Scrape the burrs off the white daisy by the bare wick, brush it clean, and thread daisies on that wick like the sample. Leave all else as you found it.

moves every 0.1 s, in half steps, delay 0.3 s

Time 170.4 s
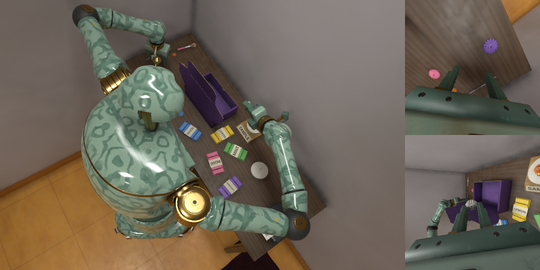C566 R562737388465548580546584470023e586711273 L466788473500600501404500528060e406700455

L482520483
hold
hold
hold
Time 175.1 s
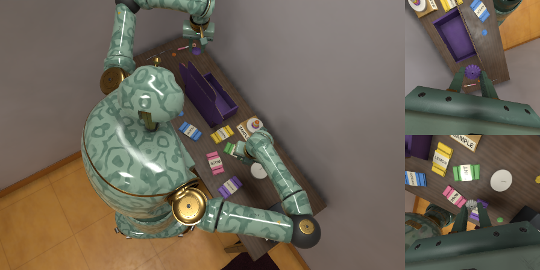C566 R560761338497600506596504474023e584692268 L516716435499600500400499505035e454683460

hold
hold
L498500499501500498500
hold
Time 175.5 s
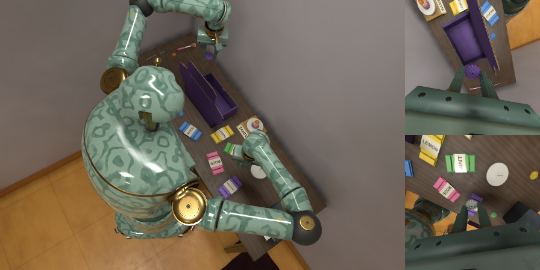C566 R560763335500600500598500478023e584691269 L524720434499600500400499505035e460685460

hold
hold
hold
B501498497
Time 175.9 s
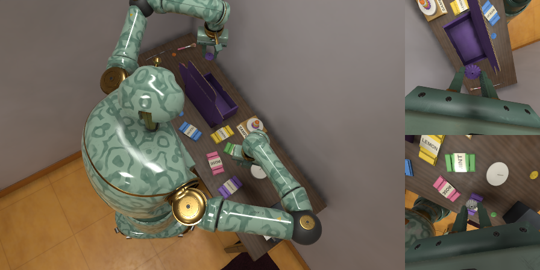C566 R560763335500600500598500478023e584691269 L524721434500600500400500505035e459685460

B503491486
B504480469
B506470454
R504502493 L504496491 B507462443
B508458437
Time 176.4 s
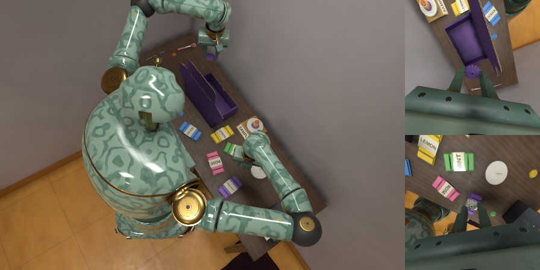C566 R562762330500600499597500475023e584691260 L529721431500600499400500508035e469685457

B508458435
B507460438
B506465447
B505474460
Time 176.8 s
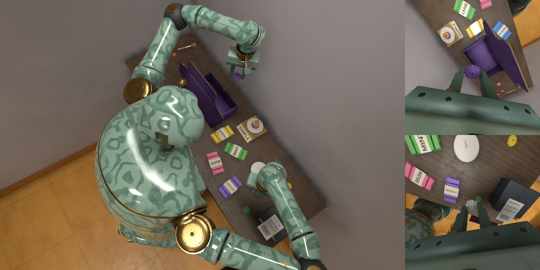C566 R573763298500600500591500458023e582691224 L559720403500600500403500526035e505685440

B503484475
hold
hold
hold
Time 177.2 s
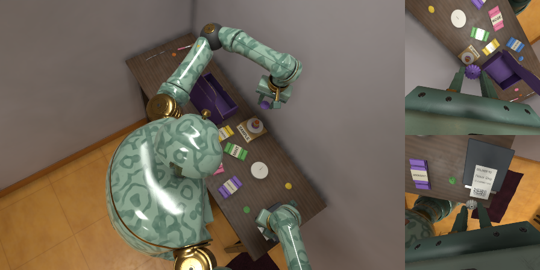C566 R577763272500600500584501446023e576691203 L577720378500600500408500539035e525685426

hold
hold
hold
hold
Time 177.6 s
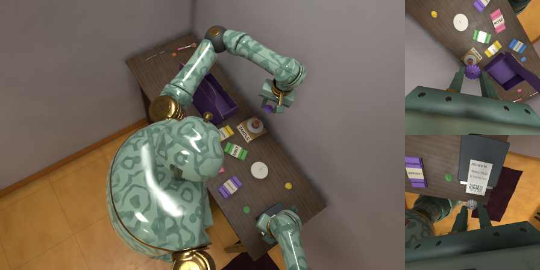C566 R577763270500600499583500445023e576691200 L579720376500600500408500540035e527685424

hold
hold
L504506491500480500500
L511516480500460500500
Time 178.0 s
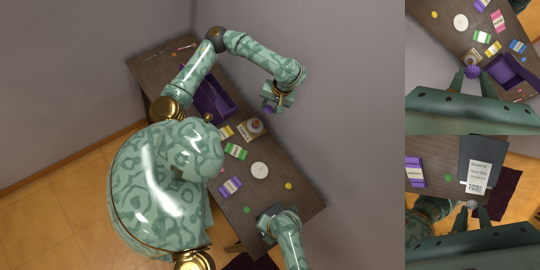C566 R577763270500600500583500445023e576691200 L579720376500600500409500540035e527685424

L519528466500444500500
L527540451500430500500
L532550442500426500500
L533558436501424498500
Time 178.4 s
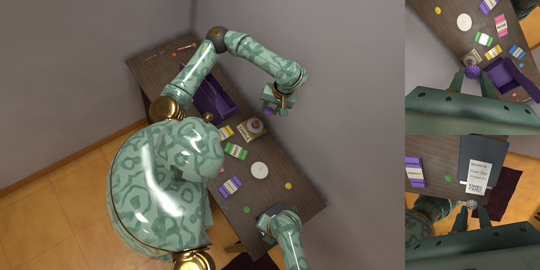C566 R577763270500600500583500445023e576691200 L581723373500600500402500521035e530684421

L532566434501424498500
L531572436500424500500
L529578437498424499500
L525584438499424498500
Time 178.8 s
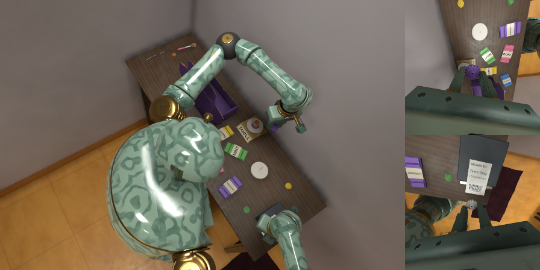C566 R577763270500600500583500445023e576691200 L587733362500600500404500471035e538684415

L519592443501424498500
L515594450501426498500
L508588461499432498500
L501578473499442498500
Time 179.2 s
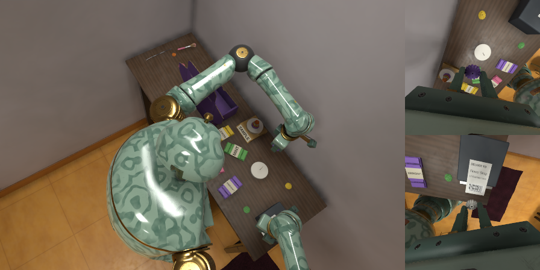C566 R577763270500600500583500445023e576691200 L593751348499600500437500423035e549687404

L493560486498460499500
L491542494498476499500
L495522497
hold
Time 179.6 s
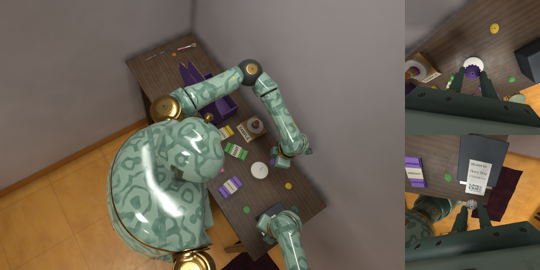C566 R577763270500600500583500445023e576691200 L596770339500600501484501401035e556694396

L498500499500500500500
hold
L496500501
L481504501
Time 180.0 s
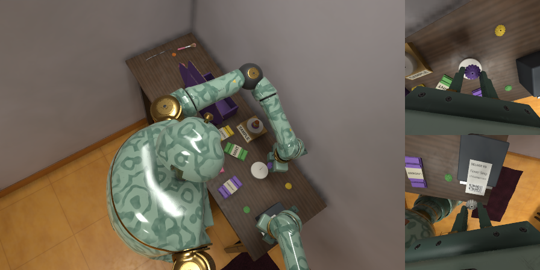C566 R577763270500600500583500445023e576691200 L595776338500600500495500400035e556697395

L468510502
L466514503
L470516503
L482518499
L494524500
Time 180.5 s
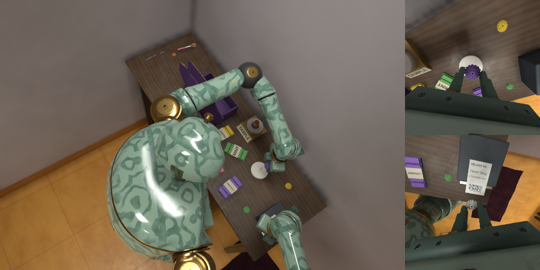C566 R577763270500600500583500445023e576691200 L591777339500600500495500400035e556697396

L498534499
L498546499
L498550501
L500546500
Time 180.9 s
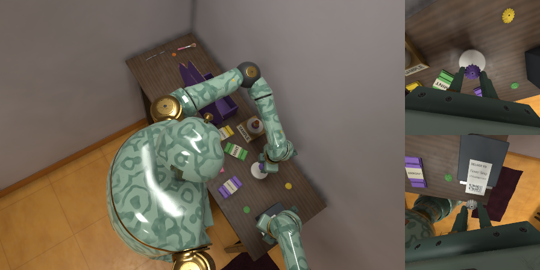C566 R577763270500600500583500445023e576691200 L587782339500600500495500400035e555699398

L500528500
hold
hold
L498500499
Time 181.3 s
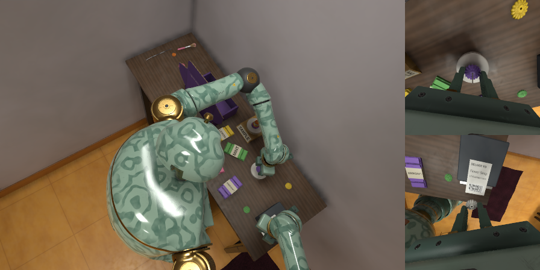C566 R577763270500600500583500445023e576691200 L587792339499600500495500400035e556706396

hold
L498500499500500500513
hold
hold
hold
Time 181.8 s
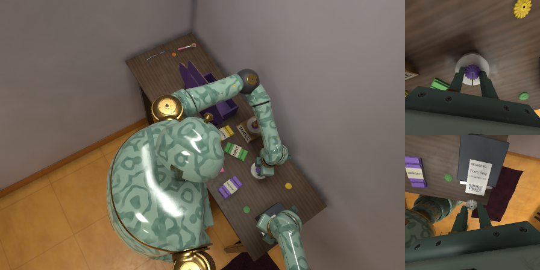C566 R577763270500600500583500445023e576691200 L587794339500600500495500400043e556707396

L500482500
L500452500
L498422506500502500500
L497400518500506500500
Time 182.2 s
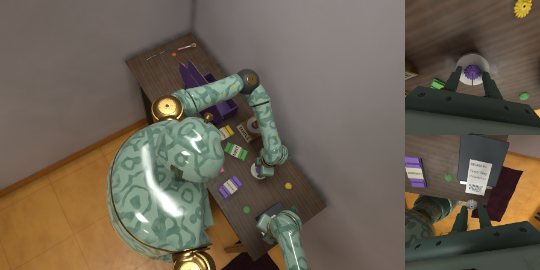C566 R577763270500600500583500445023e576691200 L587792339500600500495500400048e556706397

L493400542500514500503
L486414571500524500500
L479430594500530500500
L474446605501534502500
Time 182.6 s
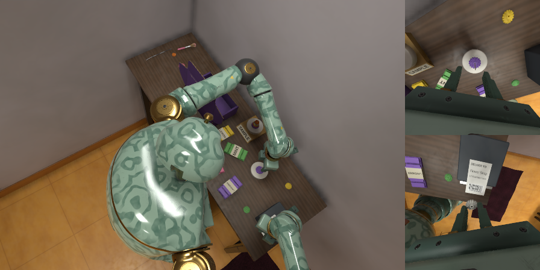C566 R577763270500600500583500445023e576691200 L586773343500600500489500401050e551694403

L471458610501534502503
L468468614502532501500
L465478617502530501500
L463484618501528502500
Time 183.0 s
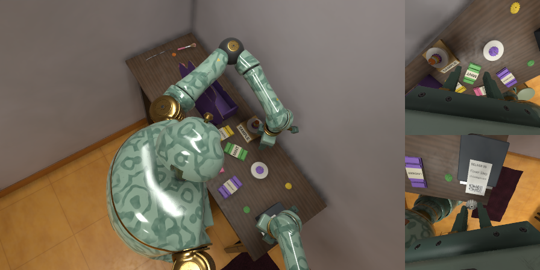C566 R577763270500600500583500445023e576691200 L581760365500600500465500406054e535690420

L461490616501526502500
L459494615502526501500
L455500616502524501503
L451506615502522501500
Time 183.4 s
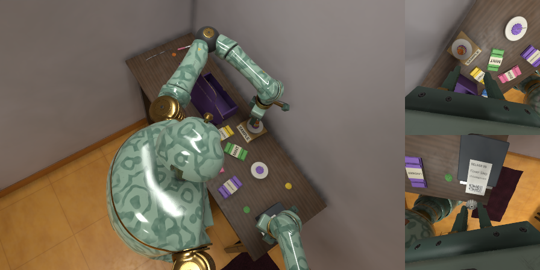C566 R577763270500600500583500445023e576691200 L574756391500600499446500416054e514694432

L450510613501520502500
L448512612501518502500
L444516611502516501500
L440520608502512501500
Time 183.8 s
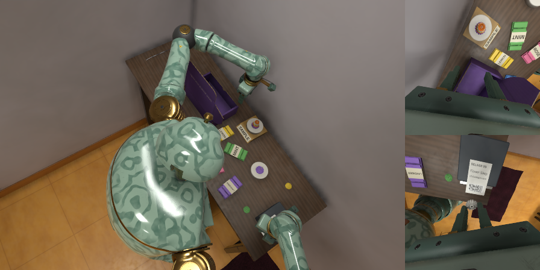C566 R577763270500600500583500445023e576691200 L565756413501600499434500425057e499699437

L437524605502508501500
L436526603
L432528600
L428532595e455518490
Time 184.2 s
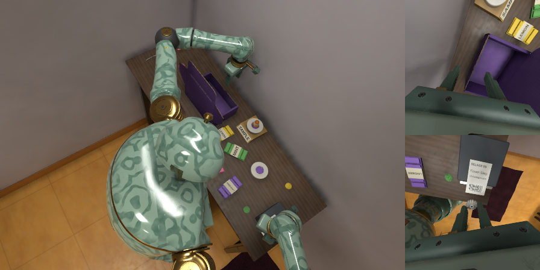C566 R577763270500600500583500445023e576691200 L554760436500600499426500433057e482705438

L425536590e459520489
L422538585e462518488
L417542579e464516488
L411546572501500502500e466518487
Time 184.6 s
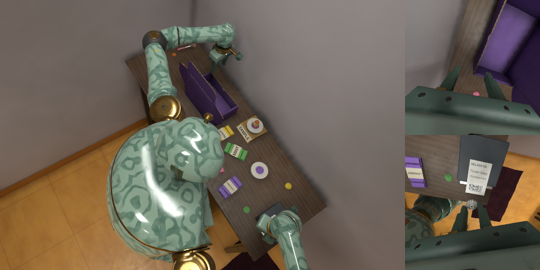C566 R577763270500600500583500445023e576692200 L537768460501600499425500433057e468710436

L408550560
L404552549
L404554535
L413552516
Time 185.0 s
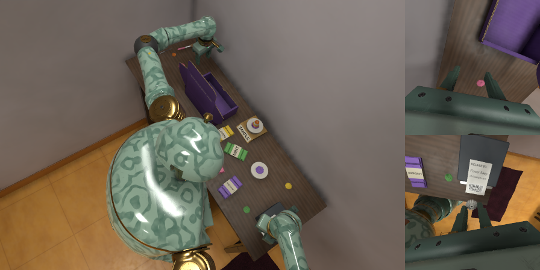C566 R577763270500600500583500445023e576691200 L521777475500600499425500433057e462712434

L435546504e466520481
L457540497e475520483
L478528496
L492512498
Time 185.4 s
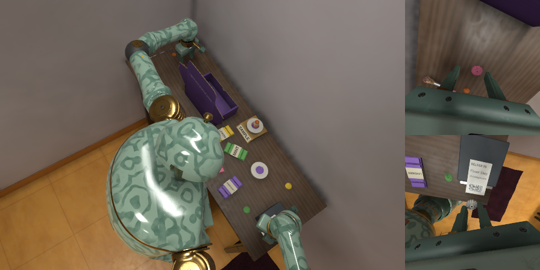C566 R577763270500600500583500445023e576691200 L500790481500600500425500433057e452717429

hold
hold
L502510501500500500491
L501522502500500500485
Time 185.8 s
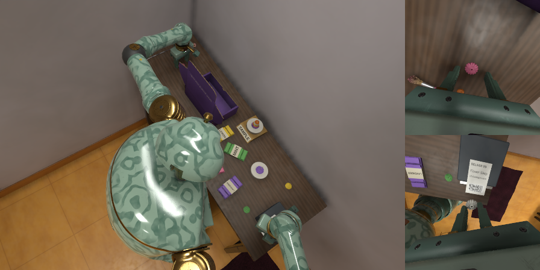C566 R577763270500600500583500445023e576691200 L497794481500600500426500433057e451719428

L501524502
L500520500
hold
hold
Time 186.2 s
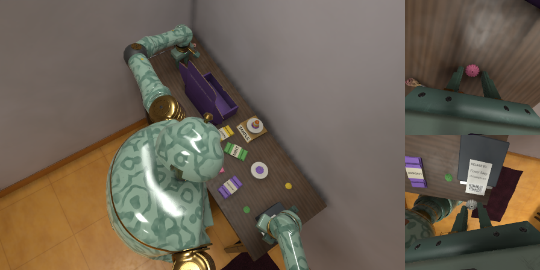C566 R577763270500600500583500445023e576691200 L497797481500600500425500433042e452719429

L498500499500500500488
hold
L498500499500500500497
hold
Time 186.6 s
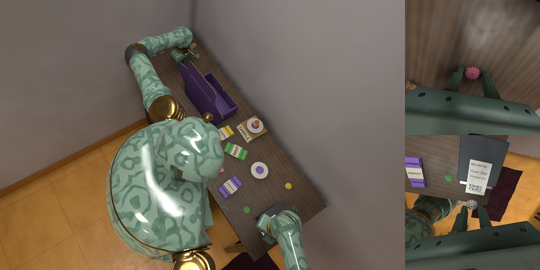C566 R577763270500600500583500445023e576691200 L498799481500600500426500433031e453719429

hold
L500500500
hold
L500502500
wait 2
L515476500
L532450498
L558434492500496500500e514486508
L576426485500492500500
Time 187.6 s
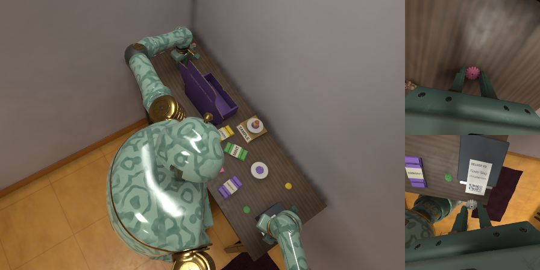C566 R577763270500600500583500445023e576691200 L497799481500600500426500433031e453719429

L588428473500490500500
L590434464500490500500
L589440451500490500500
L586446440498488499500
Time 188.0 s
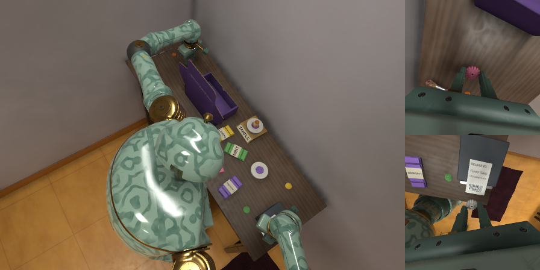C566 R577763270500600500583500445023e576691200 L512783478500600500428500430031e458714432

L583454429498488499500
L579462421500488500500
L574470414500488500500
L570476407499488498500
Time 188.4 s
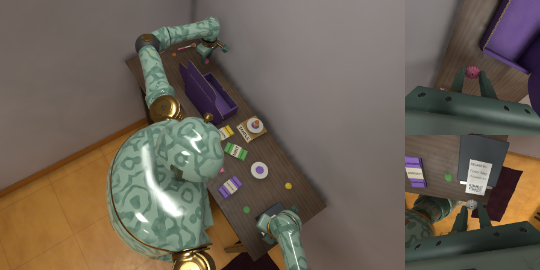C566 R577763270500600500583500445023e576691200 L531770466500600500434500425031e467710435

L563482401499488498500
L558488397498488499500
L555494394498488499500
L551498391500490500500e563482504
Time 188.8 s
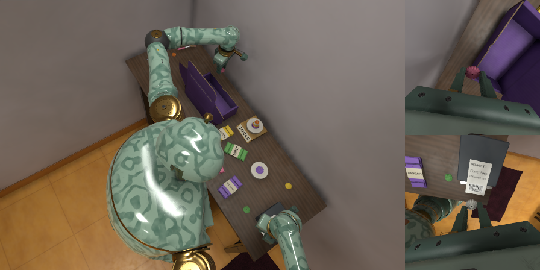C566 R577763270500600500583500445023e576691200 L547764447500600501441501419031e476707437

L547502390500490500500e568480501
L546504390498490499500e573478497
L544508389498490499500e581480490
L544510389499490498500e589480482
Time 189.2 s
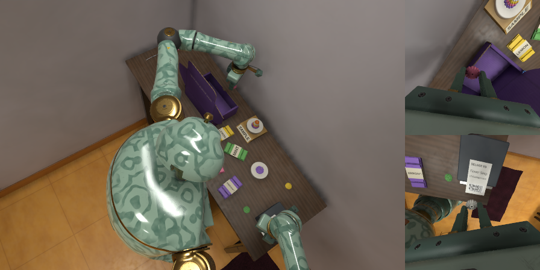C566 R577763270500600500583500445023e576691200 L559763423500600501448501414031e490703438

L542512389499490498500
L540512388498490499500
L540514388498490499500
L542518389499490498500
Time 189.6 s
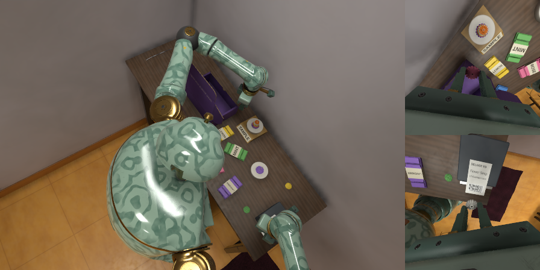C566 R577763270500600500583500445023e576691200 L568766398500600501455501411031e510699434

L542518389499492498500
L542520389498492499500
L544520389498492499500
L543520391499492498500
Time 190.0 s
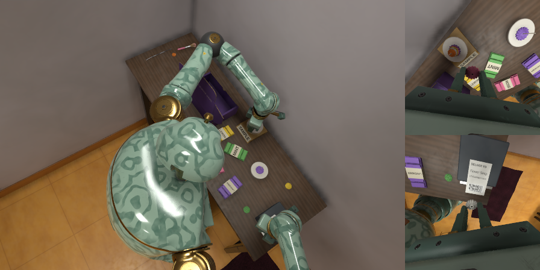C566 R577763270500600500583500445023e576691200 L576769377500600501461501408031e527697427

L540520403499492498500
L536518418499494498500
L528516439
L519516459
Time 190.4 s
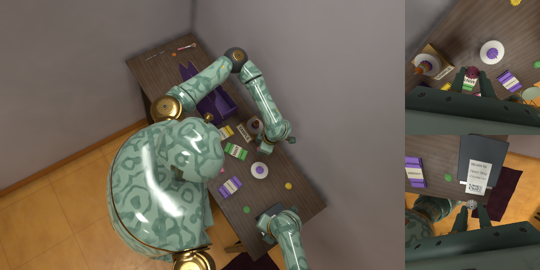C566 R577763270500600500583500445023e576691200 L585773352499600501466501406031e547698410

L511508480
hold
hold
hold
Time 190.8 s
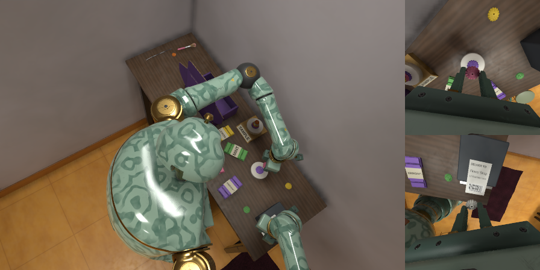C566 R577763270500600500583500445023e576691200 L591777338500600501469500405031e556700397

L500500500
L498500501
L484504506
L473510509
L479516509
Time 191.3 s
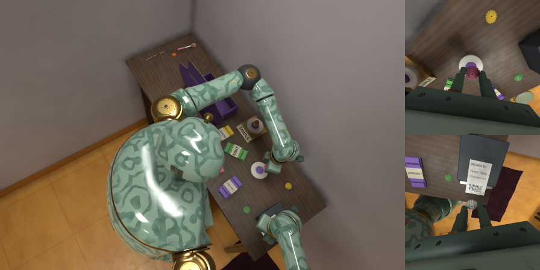C566 R577763270500600500583500445023e576691200 L591778337500600500469500405031e556701397

L491520504
L498528501
L498538499
L498544499
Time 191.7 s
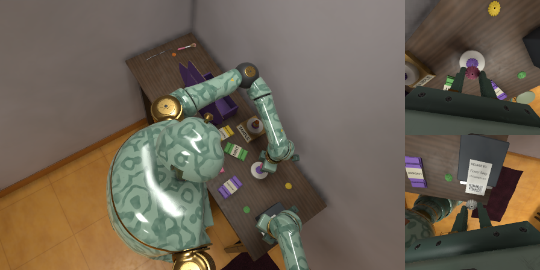C566 R577763270500600500583500445023e576691200 L587780339500600500469500405031e555702399

L498544499
L500528500
hold
hold
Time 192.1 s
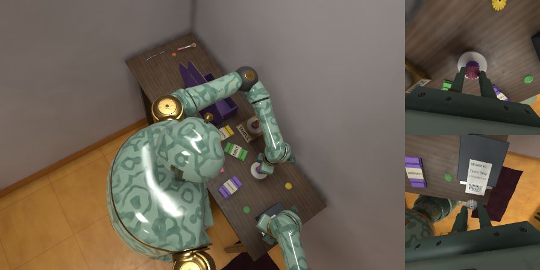C566 R577763270500600500583500445023e576691200 L587788339500600500469500405031e555707399

hold
hold
L498498501
L498496501
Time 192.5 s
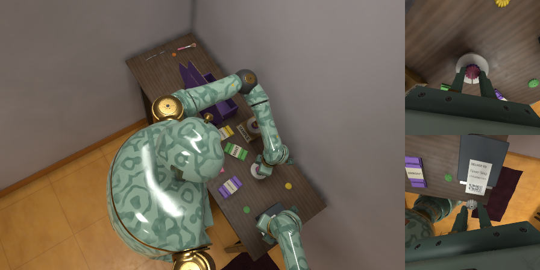C566 R577763270500600500583500445023e576691200 L587792339500600500469500405031e555709398

hold
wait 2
L500500500500500500513
hold
hold
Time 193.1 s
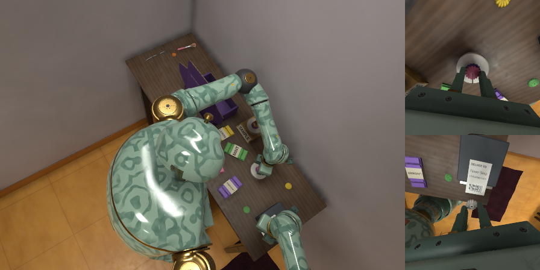C566 R577763270500600500583500445023e576691200 L587791339500600500469500405031e555709398

hold
L498484499
L498456499
L512438493500498500503
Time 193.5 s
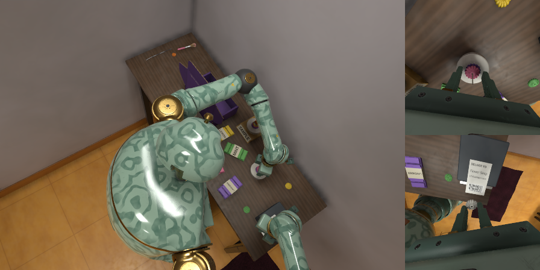C566 R577763270500600500583500445023e576691200 L587791339500600500469500405044e555709398

L535438484500496500500
L557460472500492500505
L574492464500486500500
L581518459500488500500
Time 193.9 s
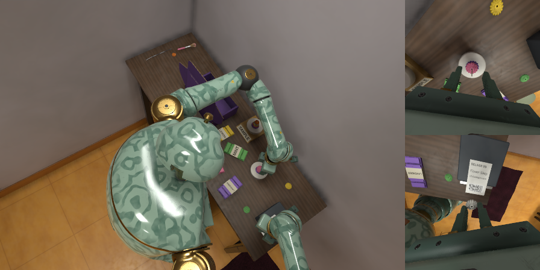C566 R577763270500600500583500445023e576691200 L591780337500600500470500404047e556702397

L580536457
L573546459
L567548464
L553544473501500498500
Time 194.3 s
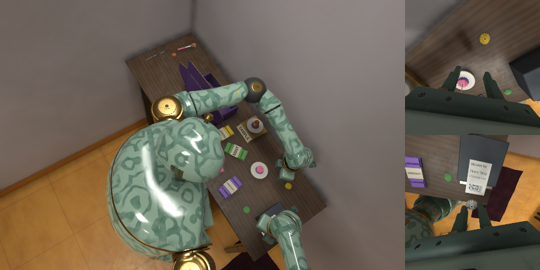C566 R577763270500600500583500445023e576691200 L606781330499600500477500403052e561704386

L533540484
L517528492
L507512498
L502502501
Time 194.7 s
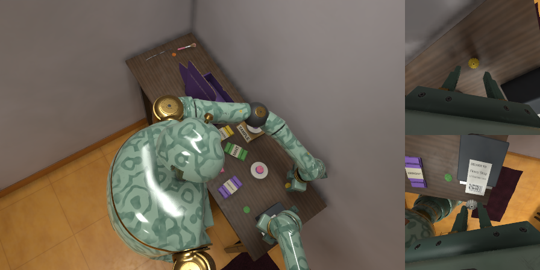C566 R577763270500600500583500445023e576691200 L619792322499600500477500403052e564717365

hold
hold
L498510501500500500491
L496520501500500500486
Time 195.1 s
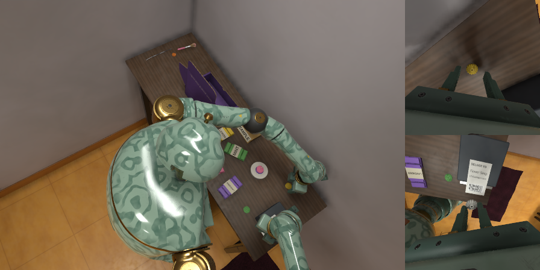C566 R577763270500600500583500445023e576691200 L620793322500600500477500403052e564719363

L496522499
L498518499
L498510501
hold
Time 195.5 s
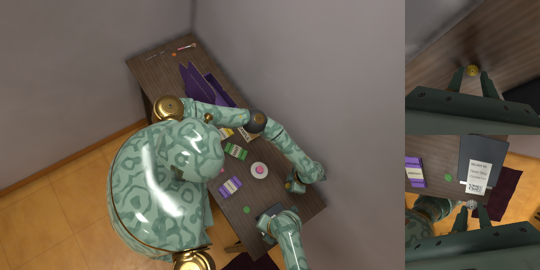C566 R577763270500600500583500445023e576691200 L620796322500600500477500403038e564720363

hold
L500498500500500500487
hold
hold
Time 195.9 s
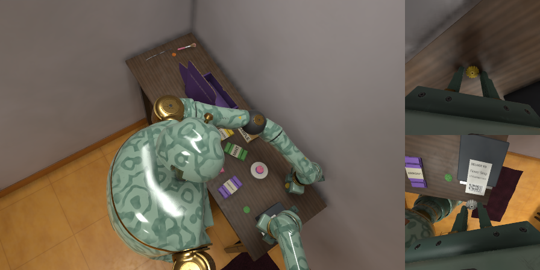C566 R577763270500600500583500445023e576691200 L620798322500600500477500403038e564722363

hold
L498500499500500500497
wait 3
L490474506e503474519
L480450513
L460440527500498500500
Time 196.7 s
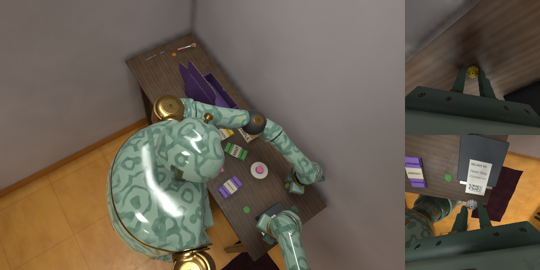C566 R577763270500600500583500445023e576691200 L620798322500600500477500403027e564722363

L439442536500496500500
L429448541500494500500
L422456544499492502500
L425462540499490502500
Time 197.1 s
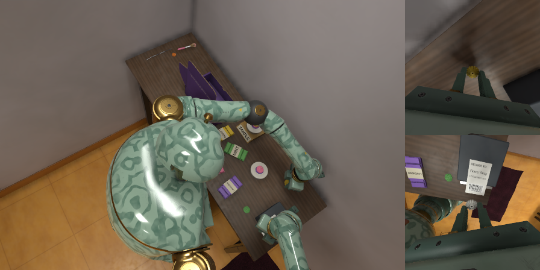C566 R577763270500600500583500445023e576691200 L613789326500600500478500402027e563710377

L433468534499490502500
L447480527
L462488519
L479494509
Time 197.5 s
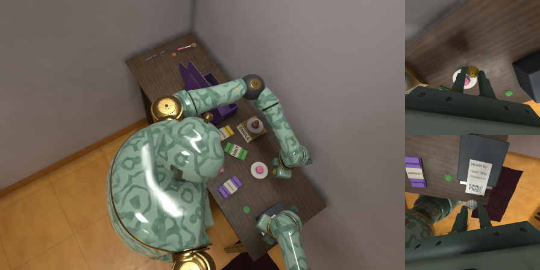C566 R577763270500600500583500445023e576691200 L597780335501600500484500401027e557701394

hold
hold
hold
L485504502
